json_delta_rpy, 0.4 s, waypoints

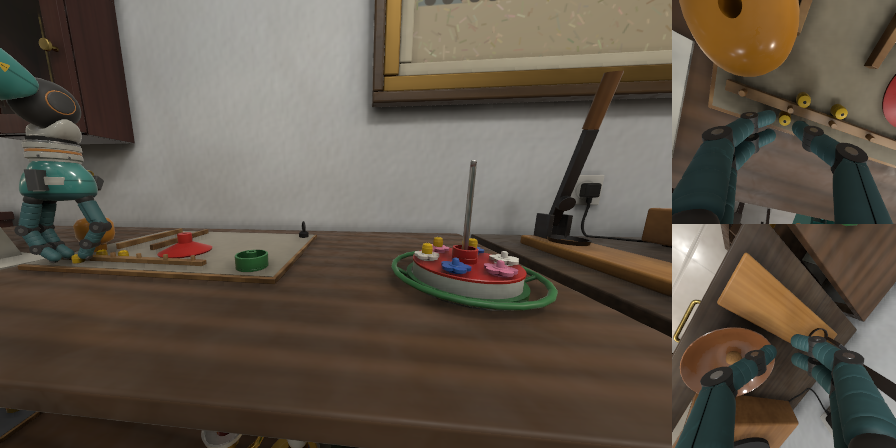R 694 -243 160, 25 31 -92, 37 85 39, 15, tips 0 -17 145, 12 16 147, -12 16 147. L 254 627 34, -2 -1 -100, 67 -74 0, 17, tips 0 18 146, 12 -17 147, -12 -16 146. Base. Head 31 10. Camera 172 48 144, 84 51 -17, 52 -85 0

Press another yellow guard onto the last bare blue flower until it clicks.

{"right": {"position": {"x": 0.0, "y": -0.1, "z": 0.0}, "thumb": {"thumb_x": 0.0, "thumb_y": 0.1, "thumb_z": 0.0}, "index": {"index_x": 0.0, "index_y": 0.1, "index_z": 0.0}, "middle": {"middle_x": 0.0, "middle_y": 0.1, "middle_z": 0.0}}, "left": {"position": {"x": 0.0, "y": 0.0, "z": -5.0}, "rotation": {"roll": 0.1, "pitch": -0.1, "yaw": 0.0}, "grip": 0.12, "thumb": {"thumb_x": 0.0, "thumb_y": -3.0, "thumb_z": 0.0}, "index": {"index_x": 0.0, "index_y": 3.1, "index_z": 0.0}, "middle": {"middle_x": 0.0, "middle_y": 1.8, "middle_z": 0.6}}, "base": {"forward": 0.1, "left": 0.0, "turn_left": 0.0}, "head": {"pan": -0.1, "tilt": 0.0}}
